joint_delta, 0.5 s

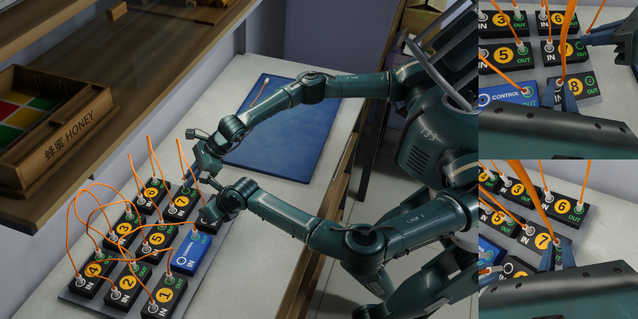R joints 85 10 -88 52 -116 54 33, 724 -49 900, 62 15 -77, 26 -97 2, 13. L joints 86 27 -90 69 -90 47 -4, 667 75 902, 46 -45 -76, -70 -72 0, 13. Torso joints 320. Base. Camera 602 1003 1882, -2 -76 -65, -100 3 0

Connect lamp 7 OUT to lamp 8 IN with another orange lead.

R482499494495491484505487 L480496495493493483496487 B500500500
